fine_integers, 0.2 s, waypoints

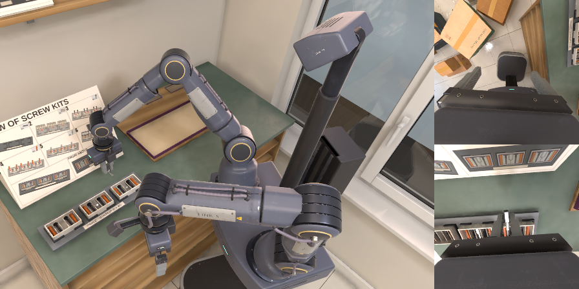R 489 -362 85, -1 0 -100, -90 -44 1, 14. L 430 118 318, 0 0 -100, 0 -100 0, 110. Base. Camera 535 535 1135, -33 -62 -71, -93 34 13
48867,-36195,8465,26598,-16674,-105,1399,42951,11791,31824,-31405,-3,18,11000,0,0,0

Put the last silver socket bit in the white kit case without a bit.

54009,-33837,8465,27151,-15834,-3,1147,42964,11800,31834,-31415,-2,11,11000,-6,-16,13
